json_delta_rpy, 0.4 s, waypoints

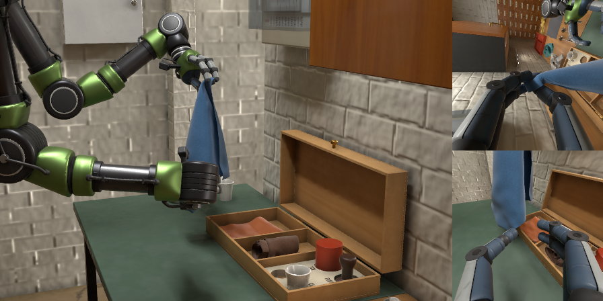R 504 -136 201, 60 75 -27, 80 -57 20, 32, tips 0 -25 145, 12 24 147, -12 24 147. L 574 4 428, 15 -97 -19, -3 19 -98, 0, tips 0 3 145, 12 -1 146, -12 -2 146. Base. Camera 93 -1365 586, 35 91 -23, 93 -36 0

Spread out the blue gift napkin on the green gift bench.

{"right": {"position": {"x": 13.2, "y": 12.1, "z": -6.0}, "rotation": {"roll": 1.2, "pitch": 0.6, "yaw": 4.1}, "thumb": {"thumb_x": 0.0, "thumb_y": -0.1, "thumb_z": 0.0}, "index": {"index_x": 0.0, "index_y": 0.1, "index_z": -0.1}, "middle": {"middle_x": 0.0, "middle_y": 0.3, "middle_z": -0.1}}, "left": {"position": {"x": -12.0, "y": -14.7, "z": -8.0}, "rotation": {"roll": -0.4, "pitch": -0.1, "yaw": -5.6}, "thumb": {"thumb_x": 0.0, "thumb_y": -22.9, "thumb_z": -14.1}, "index": {"index_x": 0.0, "index_y": 18.0, "index_z": -10.0}, "middle": {"middle_x": 0.0, "middle_y": 17.2, "middle_z": -9.6}}, "base": {"forward": 0.7, "left": 0.0, "turn_left": 0.0}}
